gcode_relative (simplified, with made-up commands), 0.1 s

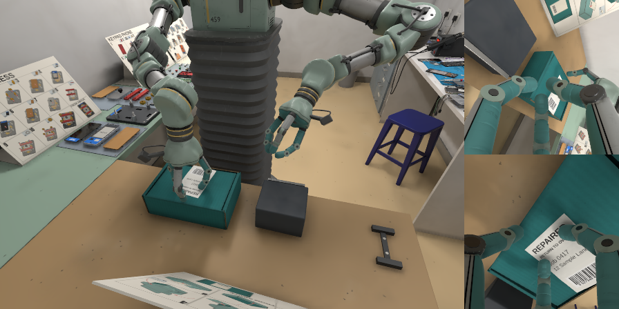R 612 45 91, 15 3 -99, -98 -13 -15, 51, tips 0 -33 147, 28 15 147, -28 21 147. L 489 246 166, 73 -35 -59, 64 2 77, 14, tips 0 15 147, 13 -7 147, -13 -8 147. Base. Camera 1014 316 555, -75 -27 -61, -30 95 -4

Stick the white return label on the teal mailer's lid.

T1 G91 G1 X0.0 Y0.0 Z0.0 A0.0 B0.0 C0.0 S50.3
T2 G91 G1 X0.0 Y0.0 Z0.0 A0.0 B0.0 C0.0 S14.4
